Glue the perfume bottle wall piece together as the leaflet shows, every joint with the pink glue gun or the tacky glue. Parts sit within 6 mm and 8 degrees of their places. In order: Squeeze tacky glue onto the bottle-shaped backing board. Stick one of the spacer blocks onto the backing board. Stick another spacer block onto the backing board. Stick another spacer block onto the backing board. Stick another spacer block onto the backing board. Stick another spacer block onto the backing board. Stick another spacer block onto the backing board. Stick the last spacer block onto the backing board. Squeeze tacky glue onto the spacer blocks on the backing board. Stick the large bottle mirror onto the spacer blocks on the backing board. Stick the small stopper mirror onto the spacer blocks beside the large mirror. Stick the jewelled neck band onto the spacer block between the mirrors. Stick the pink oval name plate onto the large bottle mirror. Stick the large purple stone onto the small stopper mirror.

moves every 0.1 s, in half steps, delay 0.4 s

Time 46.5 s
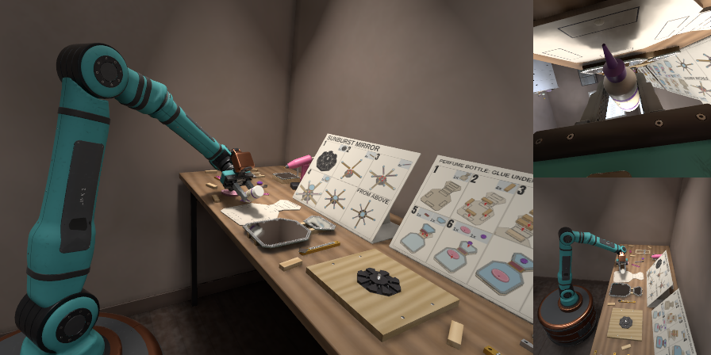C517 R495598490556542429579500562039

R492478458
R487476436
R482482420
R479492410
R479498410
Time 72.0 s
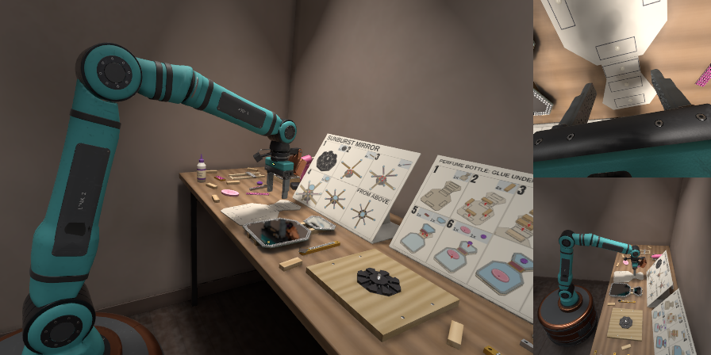C517 R516597507500600500442500581079

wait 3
R513496509506500492500
R528496520512500484500
R550496533518500476500
R563496543521500471500
R561496542521500471500
R548496532518500476500
R528496520513500482500
R513496509
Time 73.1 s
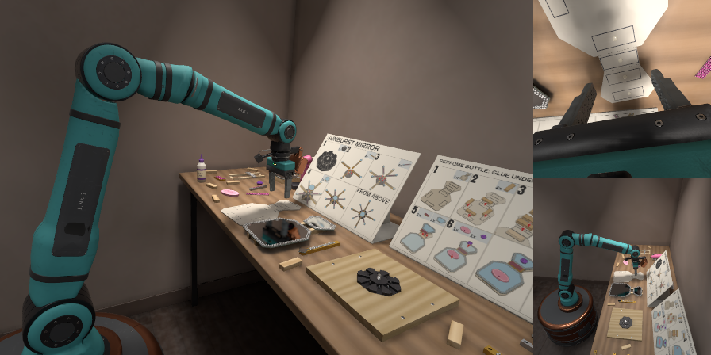C517 R521597511508600506442500581079

hold
hold
hold
hold
hold
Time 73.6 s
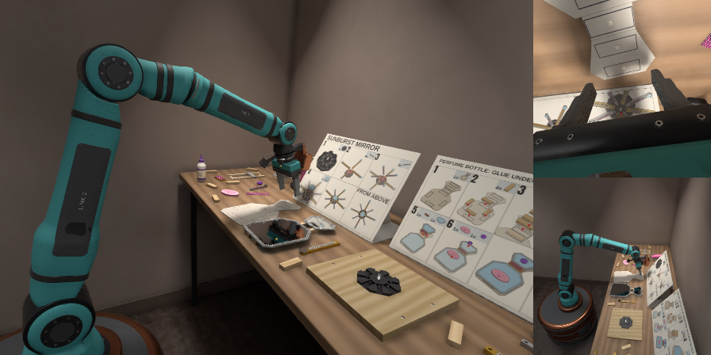C517 R529597516521597515442500581079

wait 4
R484496488495500506500
R466494475491500513500
R438494456485500521500
R417498440481500526500
R412516437480500528500
R420538440480500528500
R445554460485500521500
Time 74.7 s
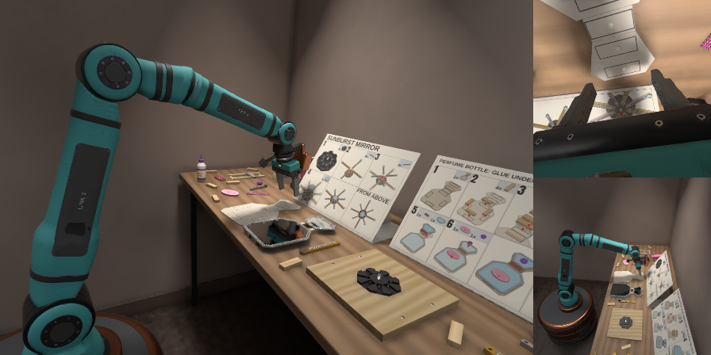C517 R526597514518598513442500581079

R469558478
R487550491
R494538495
R497526498
R498516499
